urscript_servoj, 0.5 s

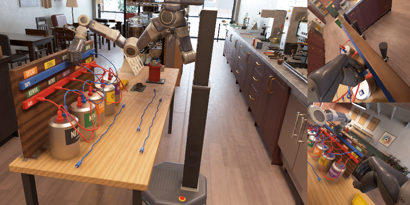R joints 2 -17 62 128 84 -100 -57, 294 -270 395, 37 31 -88, 78 41 47, 26, tips 15 26 124, 21 67 125, 4 67 125, -13 68 121, -27 70 109. L joints -16 55 28 63 -51 -99 70, 608 275 368, 8 -16 -98, -6 -99 15, 10, tips 18 -32 126, 23 -59 127, 3 -55 126, -12 -50 122, -28 -50 109. Torso joints 825. Base. Camera -79 1625 734, 15 -92 -37, -98 -18 4
servoj([0.0358, -0.2947, 1.0889, 2.2349, 1.4695, -1.7413, -0.9922]) # right
rq_move(185) # right
set_thumb([0.015, 0.026, 0.124]) # right
set_index([0.021, 0.067, 0.125]) # right
set_middle([0.004, 0.067, 0.125]) # right
set_ring([-0.013, 0.068, 0.121]) # right
set_little([-0.027, 0.070, 0.109]) # right
servoj([-0.2751, 0.9530, 0.4830, 1.1015, -0.8846, -1.7300, 1.2282]) # left
rq_move(229) # left
set_thumb([0.018, -0.032, 0.126]) # left
set_index([0.023, -0.059, 0.127]) # left
set_middle([0.003, -0.055, 0.126]) # left
set_ring([-0.012, -0.050, 0.122]) # left
set_little([-0.028, -0.050, 0.109]) # left
set_torso([0.825])
set_base([0.000, 0.000, 0.0000])

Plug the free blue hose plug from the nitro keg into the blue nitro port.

servoj([0.0307, -0.2903, 1.0856, 2.2336, 1.4614, -1.7382, -0.9891]) # right
set_index([0.021, 0.068, 0.126]) # right
set_middle([0.004, 0.068, 0.125]) # right
set_little([-0.028, 0.069, 0.110]) # right
servoj([-0.2641, 0.9801, 0.4816, 1.0479, -0.8932, -1.7202, 1.2658]) # left
rq_move(255) # left
set_thumb([0.020, -0.069, 0.110]) # left
set_index([0.020, -0.037, 0.118]) # left
set_middle([0.005, -0.044, 0.121]) # left
set_ring([-0.012, -0.047, 0.120]) # left
set_little([-0.028, -0.049, 0.109]) # left
set_base([0.000, 0.000, -0.0002])
